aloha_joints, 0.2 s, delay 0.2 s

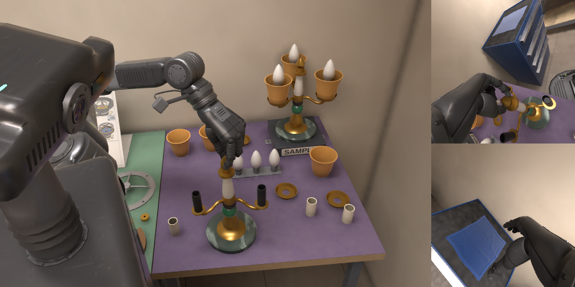R joints 18 109 19 87 108 -90 3, 337 -518 510, 0 0 -100, 100 0 0, 96, tips 15 -12 123, 21 106 124, 4 106 125, -13 107 122, -28 104 102. L joints 112 91 -99 132 111 -65 -20, 297 272 270, 0 0 -100, -50 86 0, 3, tips 2 -34 125, 28 -59 125, 6 -45 70, -10 -42 61, -21 -40 55. Torso joints 376. Base. Camera 91 -308 811, 24 74 -62, 93 -37 -8
[1.961, 1.595, -1.730, 2.302, 1.929, -1.137, -0.351, 0.03, 0.002, -0.034, 0.125, 0.028, -0.059, 0.125, 0.006, -0.045, 0.070, -0.010, -0.042, 0.061, -0.021, -0.040, 0.055, 0.310, 1.895, 0.338, 1.522, 1.877, -1.565, 0.060, 1.00, 0.015, -0.012, 0.123, 0.021, 0.106, 0.124, 0.004, 0.106, 0.125, -0.013, 0.107, 0.122, -0.028, 0.104, 0.102, 0.376, 0.000, 0.000, 0.000]

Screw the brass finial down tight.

[1.960, 1.595, -1.731, 2.301, 1.929, -1.135, -0.353, 0.11, 0.003, -0.028, 0.125, 0.027, -0.066, 0.126, 0.006, -0.045, 0.069, -0.010, -0.042, 0.060, -0.021, -0.040, 0.056, 0.309, 1.895, 0.338, 1.522, 1.877, -1.565, 0.060, 1.00, 0.015, -0.012, 0.123, 0.021, 0.106, 0.124, 0.004, 0.106, 0.125, -0.013, 0.107, 0.122, -0.028, 0.104, 0.102, 0.376, 0.000, 0.000, 0.000]
